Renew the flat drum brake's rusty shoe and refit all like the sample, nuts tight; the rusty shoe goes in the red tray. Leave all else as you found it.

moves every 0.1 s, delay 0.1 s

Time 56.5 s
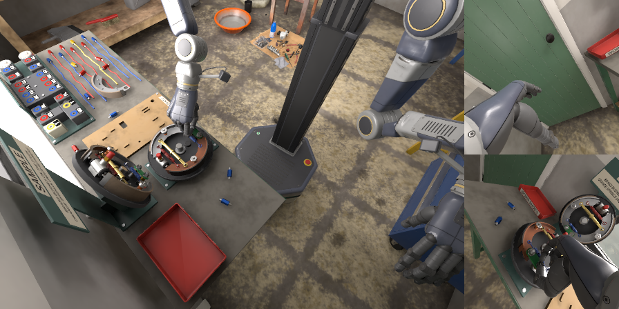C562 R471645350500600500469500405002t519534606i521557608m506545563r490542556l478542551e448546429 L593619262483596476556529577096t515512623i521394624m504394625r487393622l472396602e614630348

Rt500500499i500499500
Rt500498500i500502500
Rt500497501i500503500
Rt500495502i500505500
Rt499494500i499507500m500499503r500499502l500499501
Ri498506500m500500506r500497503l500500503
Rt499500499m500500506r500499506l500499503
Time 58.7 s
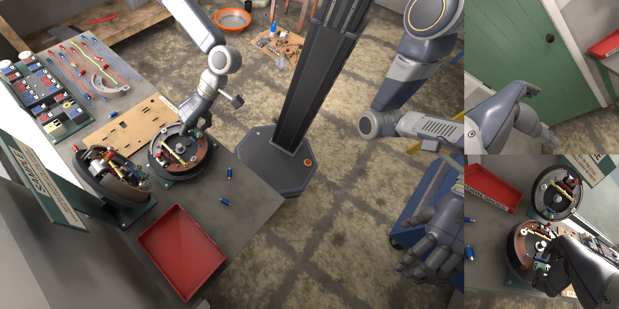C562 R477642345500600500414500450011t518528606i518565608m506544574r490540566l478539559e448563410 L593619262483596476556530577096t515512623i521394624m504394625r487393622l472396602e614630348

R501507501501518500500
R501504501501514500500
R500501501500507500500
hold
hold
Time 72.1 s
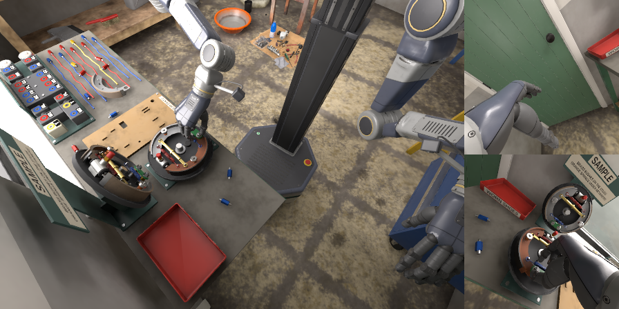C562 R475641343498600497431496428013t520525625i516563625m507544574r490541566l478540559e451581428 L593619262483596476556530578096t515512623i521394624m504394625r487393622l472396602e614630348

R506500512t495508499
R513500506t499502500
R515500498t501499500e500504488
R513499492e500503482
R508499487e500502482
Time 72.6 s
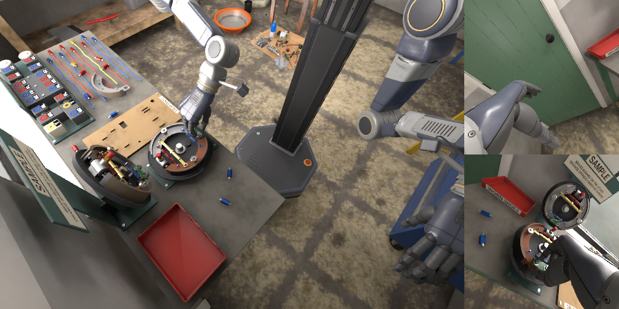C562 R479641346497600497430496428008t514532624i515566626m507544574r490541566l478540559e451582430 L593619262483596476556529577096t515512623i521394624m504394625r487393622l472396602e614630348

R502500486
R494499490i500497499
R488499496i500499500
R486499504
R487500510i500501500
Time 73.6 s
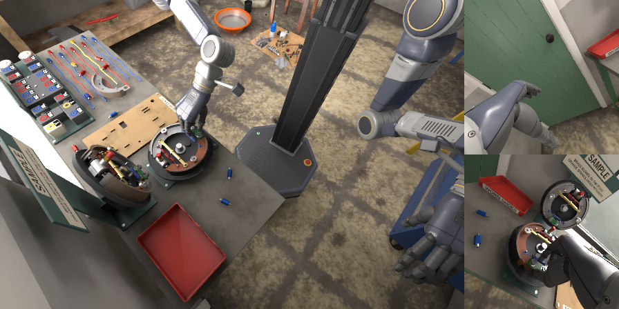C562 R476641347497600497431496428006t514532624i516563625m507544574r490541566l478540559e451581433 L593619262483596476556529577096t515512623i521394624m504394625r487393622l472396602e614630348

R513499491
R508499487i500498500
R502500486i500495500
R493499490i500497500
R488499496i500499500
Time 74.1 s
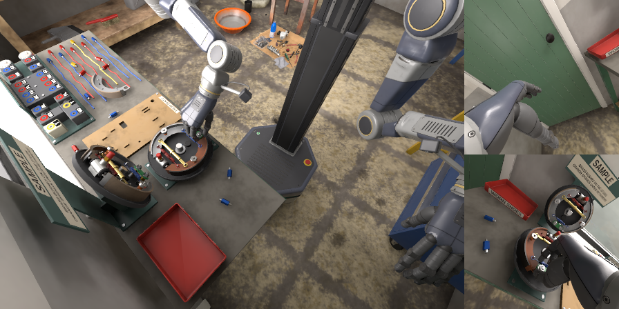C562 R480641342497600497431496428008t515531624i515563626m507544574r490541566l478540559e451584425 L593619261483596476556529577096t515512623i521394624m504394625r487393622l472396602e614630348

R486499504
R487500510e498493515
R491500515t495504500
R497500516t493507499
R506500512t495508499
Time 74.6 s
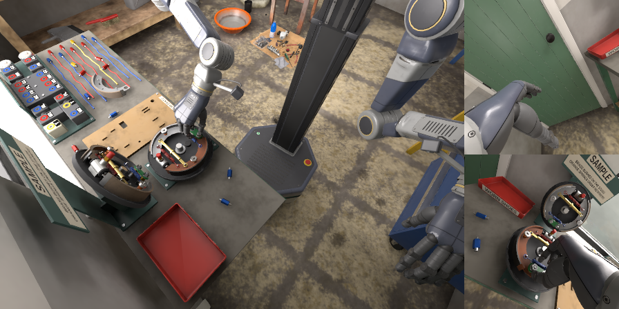C562 R475641345497600497431496428010t516528625i515562626m507544574r490541566l478540559e451581430 L593619262483596476556530578096t515512623i521394624m504394625r487393622l472396602e614630348

R513500506t499502500
R515500498t501499500
R513499492t502498500
R509499487
R502500486e499500485
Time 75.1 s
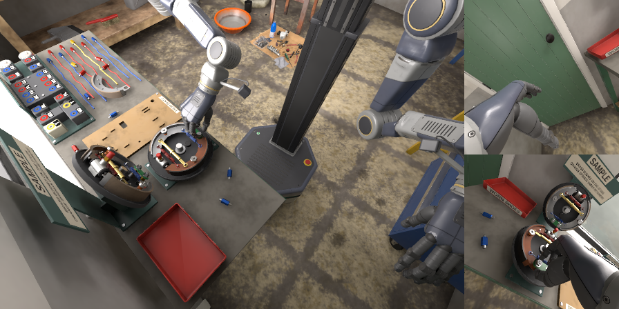C562 R480641345497600497430496428009t515531624i515566626m507544574r490541566l478540559e452584429 L593619262483596476556529577096t515512623i521394624m504394625r487393622l472396602e614630348

R493499490e498495493
R487499496
R486499504
R487500510
R491500515t495504499
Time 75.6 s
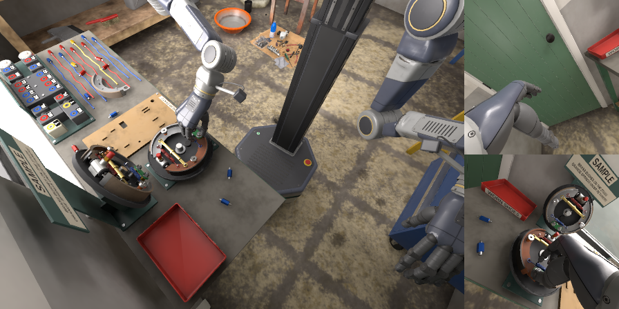C562 R476641342498600497431496428012t520526625i515563626m507544574r490541566l478540559e451582427 L593619262483596476556530577096t515512623i521394624m504394625r487393622l472396602e614630348

R497500516t493507499
R506500512t495508498
R513499506t499502500
R515499498t501499500e500504487
R514500491e499503481
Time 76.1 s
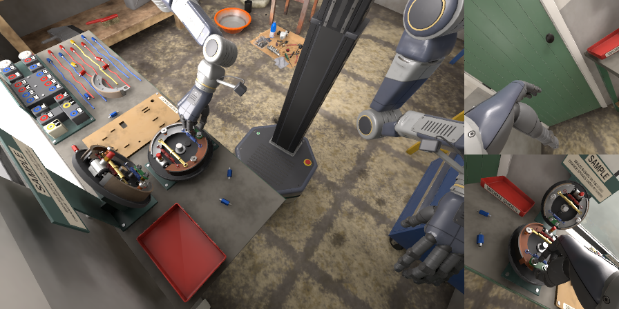C562 R478641347497600497430496428006t513532624i515563626m507544574r490541566l478540559e452583433 L593619262483596476556529577096t515512623i521394624m504394625r487393622l472396602e614630348

R509500487
R502500486
R493499490i501497499
R487499496i500499499
R486499504
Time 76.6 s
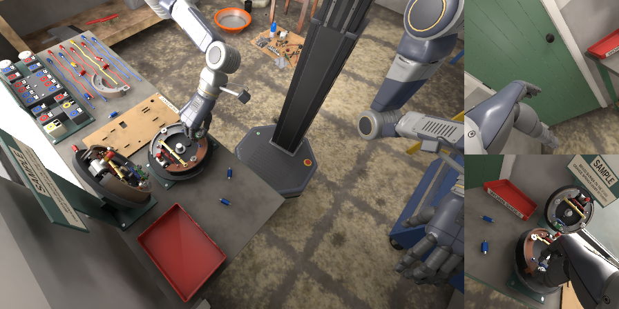C562 R478641341497600498431496428008t515530624i516562625m507544574r490541566l478540559e452584425 L593619261483596476556529577096t515512623i521394624m504394625r487393622l472396602e614630348

R487499510i500501500
R491500515t496505499
R496500516t494507499
R500500510t496507498
Rt499502499
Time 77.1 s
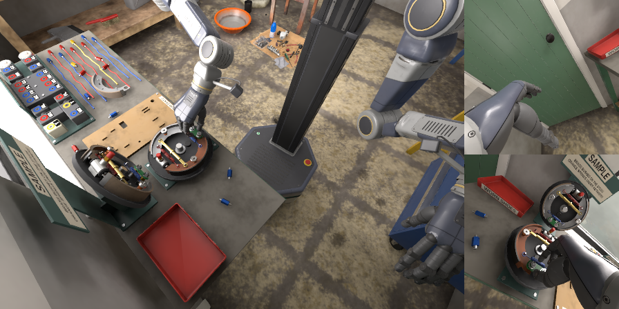C562 R474641346497600497431496428007t514531624i516562625m507544574r490541566l478540559e452582433 L593619262483596476556529577096t515512623i521394624m504394625r487393622l472396602e614630348

Rt501499500
hold
R501499501
hold
R504499502e499499498
R510499503e499500496
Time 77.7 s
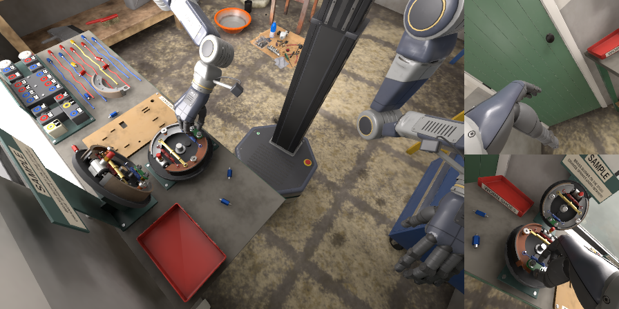C562 R475641347497600497431496428007t515531624i516562625m507544574r490541566l478540559e452582433 L593619262483596476556529577096t515512623i521394624m504394625r487393622l472396602e614630348

R514500501e500503491
R514500495
R511500489i500499500
R506500485
R497499488i500495499
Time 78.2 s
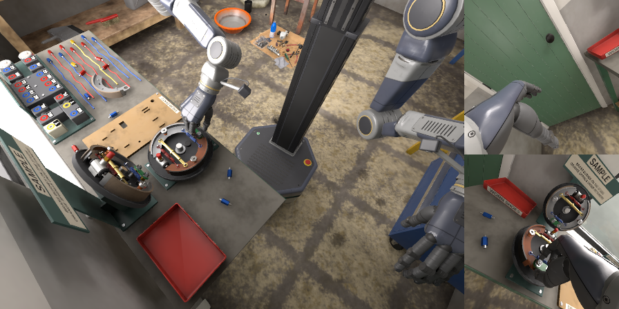C562 R480641345497600497431496428009t515531624i515567626m507544574r490541566l478540559e452584428 L593619262483596476556529577096t515512623i521394624m504394625r487393622l472396602e614630348

R489499493i500498500
R486499500
R486499507
R489500513e498493516
R494500516t494506499i500501500
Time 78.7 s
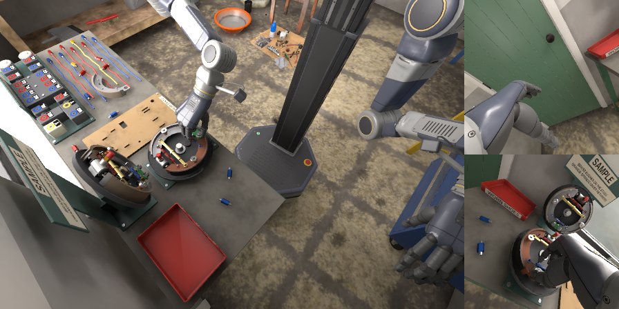C562 R476641342498600497431497428012t520526625i515562626m507544574r490541566l478540559e452583428 L593619262483596476556530578096t515512623i521394624m504394625r487393622l472396602e614630348

R501500514t495508499
R510499509t498504499
R515499502t501500500
R515500495t501499500
R511500489i500499500
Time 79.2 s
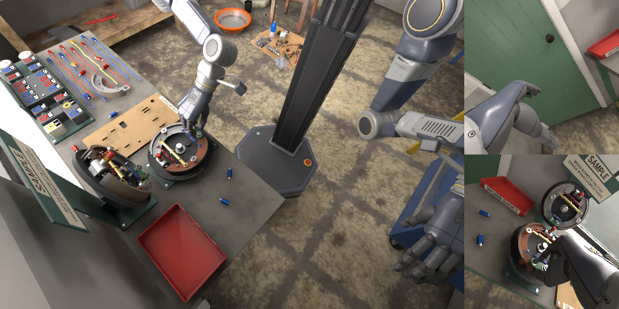C562 R478641347497600497430496428006t514532624i515564626m507544574r490541566l478540559e452583432 L593619262483596476556529577096t515512623i521394624m504394625r487393622l472396602e614630348

R505500486
R497499488i500495499
R490499492e497494498
R487499499i500500499
R486499507
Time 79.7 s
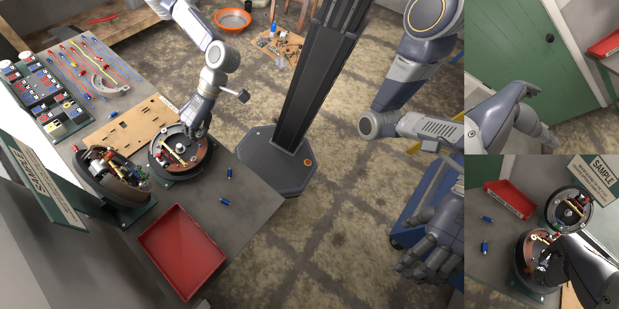C562 R478641341497600497431496428007t515531624i515562625m507544574r490541566l478540559e452584426 L593619261483596476556529577096t515512623i521394624m504394625r487393622l472396602e614630348

R488500513i500501500
R493500517t493505499
R501500515t493508499
R510500509t497504499
R515499502t501501500
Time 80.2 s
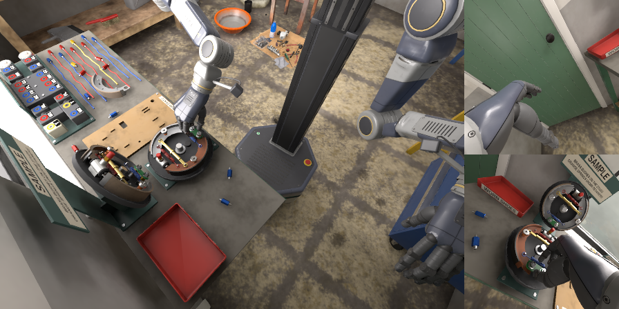C562 R475641347497600497431496428008t514531624i515563625m507544574r490541566l478540559e452583433 L593619262483596476556529577096t515512623i521394624m504394625r487393622l472396602e614630348

R515499494t502499500
R511499489e499502481
R505500486i501496500
R497499488i501495499
R490499493i500498500
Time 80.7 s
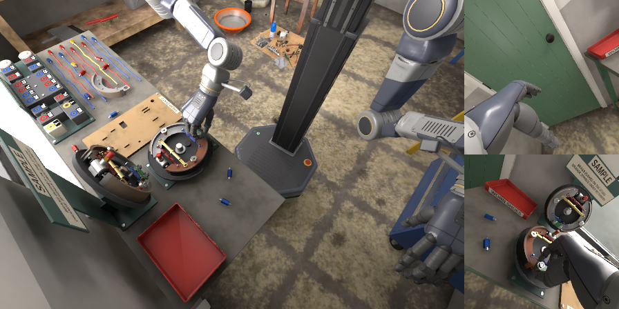C562 R480641343497600497431496428008t515531624i515564626m507544574r490541566l478540559e452585426 L593619262483596476556529577096t515512623i521394624m504394625r487393622l472396602e614630348

R486499500
R486499507i499501500
R489500513t497502499
R494500516t493505499
R501500514t493507498
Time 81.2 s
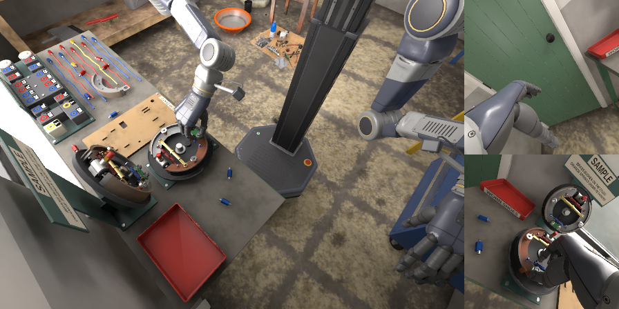C562 R476640343498600497431496428013t520525625i515562625m507544574r490541566l478540559e452584430 L594619262483596476556530578096t515512623i521394624m504394625r487393622l472396602e614630348

R510500509t497504499e500500502
R515500503t500501500e500502492
R515499495t501499500
R511499489
R505499485t501499500i501496499
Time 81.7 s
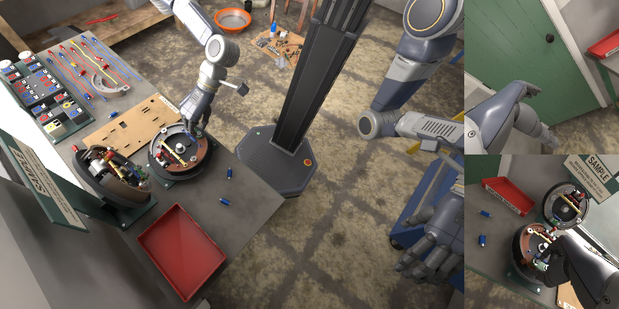C562 R479640346497600497430496428009t514532624i515566626m507544574r490541566l478540559e452585430 L593619262483596476556529577096t515512623i521394624m504394625r487393622l472396602e614630348

R497500488i501495499
R490500493i500498500
R487499500
R486499507i500501500
R488499513t497503500e498492517
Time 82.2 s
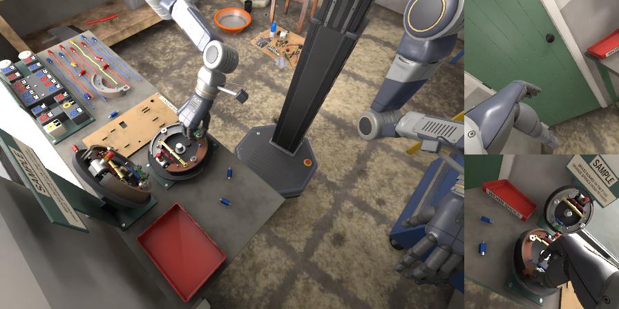C562 R477640341498600497431497428010t518528625i515562625m507544574r490541566l478540559e452585427 L593619262483596476556530577096t515512623i521394624m504394625r487393622l472396602e614630348

R494500516t494506499
R502500514t495508499
R510500509
R514499502t501500500
R515499495
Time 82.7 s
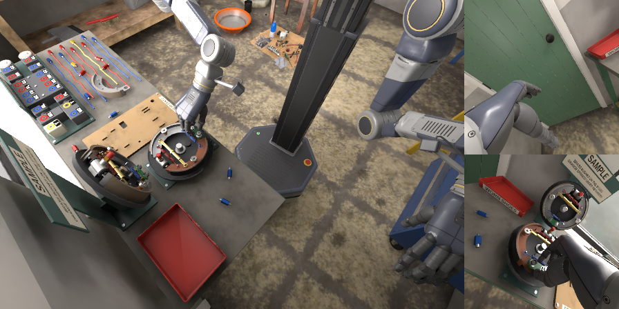C562 R476640347497600497430496428006t514532624i516563625m507544574r490541566l478540559e452584433 L593619262483596476556529577096t515512623i521394624m504394625r487393622l472396602e614630348

R511499489i500499500
R505499486
R497500488i500495499
R490499492i500498500e497494498
R487499500
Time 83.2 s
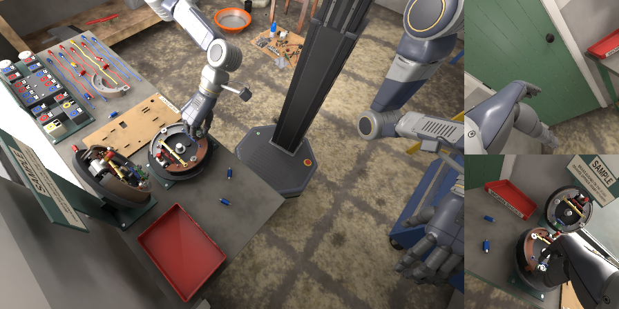C562 R479640342497600497431496428007t515531624i515563625m507544574r490541566l478540559e452586426 L593619261483596476556529577096t515512623i521394624m504394625r487393622l472396602e614630348

R486499507i500501500
R488500513
R494500516t493505499
R498500514t493508498
hold
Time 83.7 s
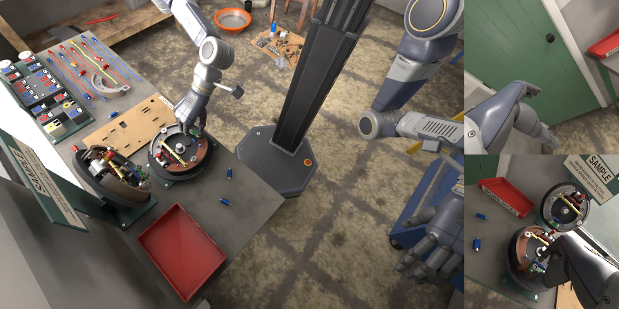C562 R475640345497600497431496428010t516528625i515563625m507544574r490541566l478540559e452584432 L593619262483596476556530578096t515512623i521394624m504394625r487393622l472396602e614630348

Rt500501500
Rt502499500
hold
Rt501499500
R500498501
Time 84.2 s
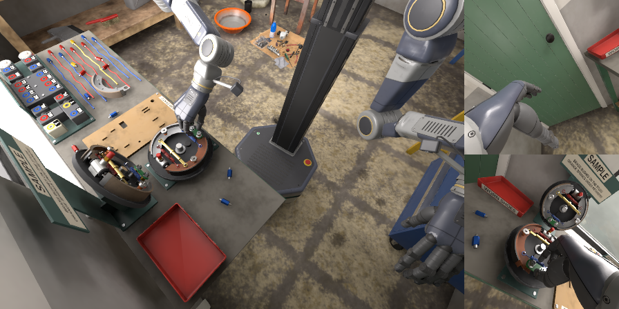C562 R475640347497600497431496428007t515531624i515563625m507544574r490541566l478540559e452584434 L593619262483596476556529577096t515512623i521394624m504394625r487393622l472396602e614630348

R499492502
R498487503
R498495503
R500506502e499499502
R500510502
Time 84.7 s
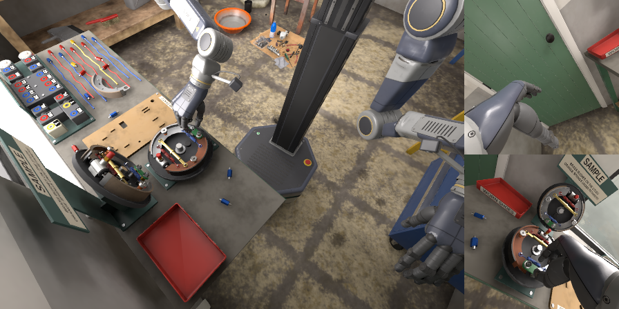C562 R474637347497600497431496428007t515531624i515563625m507544574r490541566l478540559e452582435 L593619262483596476556529577096t515512623i521394624m504394625r487393622l472396602e614630348

R500508501
hold
hold
R501500501
hold
hold
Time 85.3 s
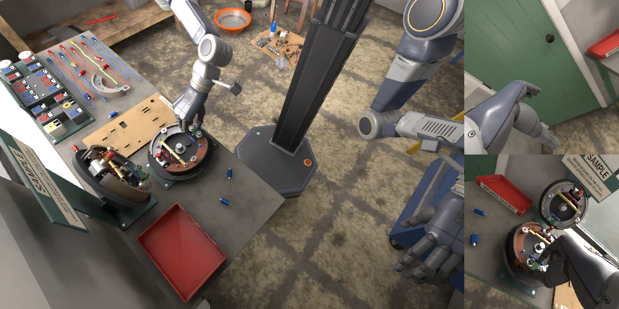C562 R474641348497600497431496428007t515531624i515563625m507544574r490541566l478540559e452583435 L593619262483596476556529577096t515512623i521394624m504394625r487393622l472396602e614630348

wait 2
R494499499
R488499498
R487500503
R488500509
R492500514t496505499
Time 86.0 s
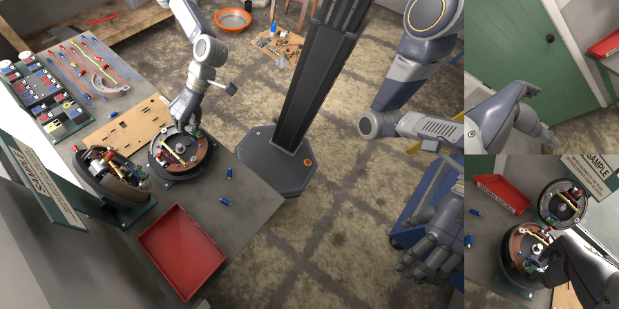C562 R471641347498600497431496428012t518527625i515563625m507544574r490541566l478540559e452582437 L593619262483596476556530577096t515512623i521394624m504394625r487393622l472396602e614630348

R497499516t495507499
R506500512t496508499
R513500506t500502500e500501499
R516499498t501499500
R513499491
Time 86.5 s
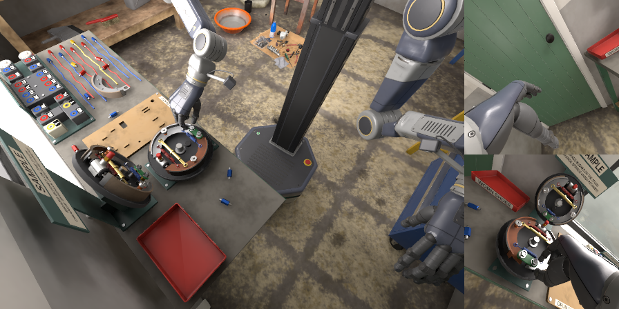C562 R471641353497600497431496428006t514533624i515563625m507544574r490541566l478540559e453582443 L593619262483596476556529577096t515512623i521394624m504394625r487393622l472396602e614630348

R509500487i500497500
R502500487i501495499
R493499490
R487499495i500499500
R486499503
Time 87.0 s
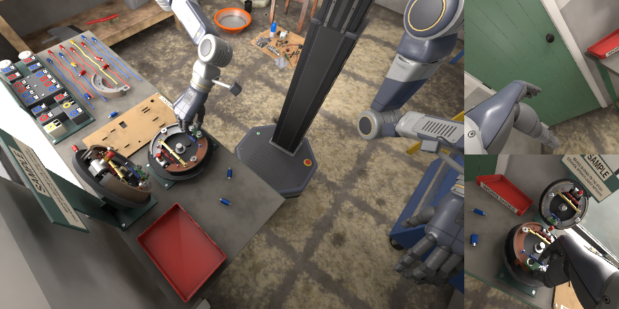C562 R473641347497600498431496428007t515531624i516562625m507544574r490541566l478540559e452584436 L593619261483596476556529577096t515512623i521394624m504394625r487393622l472396602e614630348

R487500510e499492516
R492500515t495503500
R497500517t492505499
R505500513t493507499
R513500506t499503499
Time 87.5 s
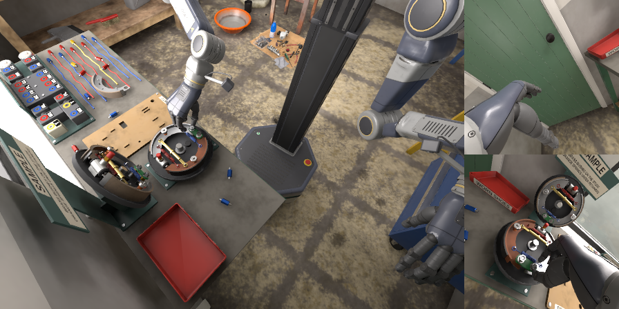C562 R469641351497600497431496428009t515529625i515562626m507544574r490541566l478540559e453581442 L593619262483596476556530577096t515512623i521394624m504394625r487393622l472396602e614630348

R516500498t501500500
R513500492
R509500487
R502500486i501495499
R493499490e497496492
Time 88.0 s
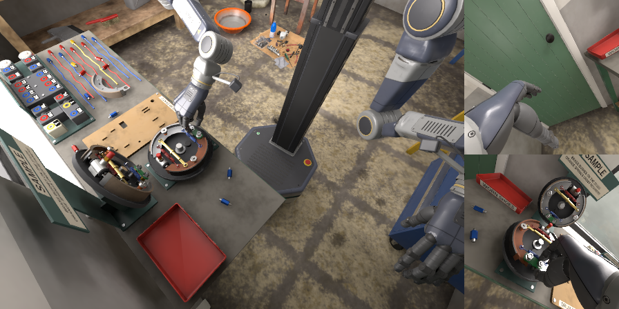C562 R474641350497600497431496428008t514531624i515565626m507544574r490541566l478540559e453585438 L593619262483596476556529577096t515512623i521394624m504394625r487393622l472396602e614630348

R488499496i500500499e497493500
R486499503i500501500e499493509
R487499510e501494515
R491500515t496504499
R497500516t493506498
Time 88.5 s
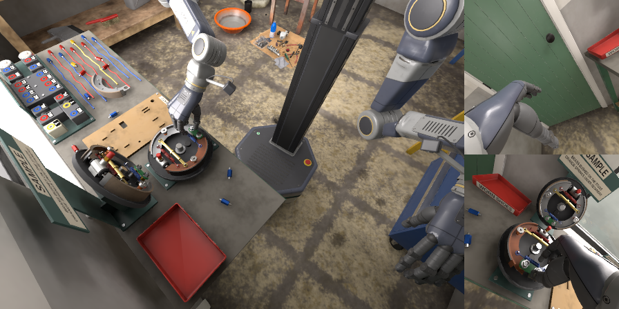C562 R470641348498600497431497428012t520526625i516563625m507544574r490541566l478540559e452582439 L593619261483596476556530577096t515512623i521394624m504394625r487393622l472396602e614630348

R506500512t495507498
R513500506t499502500
R515499498t501500501
R513500492t502499501
R509500487i500497499
